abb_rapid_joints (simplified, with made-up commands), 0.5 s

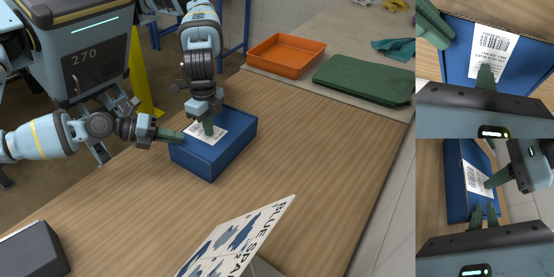R joints 86 45 -74 110 -149 25 -35, 585 -65 96, 64 69 -35, 45 4 89, 11. L joints 128 1 -112 55 -74 75 -124, 630 14 92, 9 1 -100, -7 100 0, 0. Torso joints 382. Base. Camera 1024 -414 595, -50 54 -68, 75 66 -4
T_ROB_R: MoveAbsJ [85.6,45.1,-74.3,110.4,-149.1,24.9,-34.9], v10, fine, tool0;
T_ROB_R: g_MoveTo 11.1;
T_ROB_L: MoveAbsJ [127.7,0.5,-112.1,55.2,-74.2,74.8,-124.3], v10, fine, tool0;
T_ROB_L: g_MoveTo 0.0;
Set_torso [382.5];
Set_base [0.0,0.0,0.0];

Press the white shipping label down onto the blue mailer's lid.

T_ROB_R: MoveAbsJ [85.7,44.8,-75.2,109.5,-148.3,25.0,-35.2], v20, fine, tool0;
T_ROB_R: g_MoveTo 13.2;
T_ROB_L: MoveAbsJ [123.4,-7.3,-111.0,33.6,-73.8,78.0,-136.7], v200, fine, tool0;
T_ROB_L: g_MoveTo 44.6;
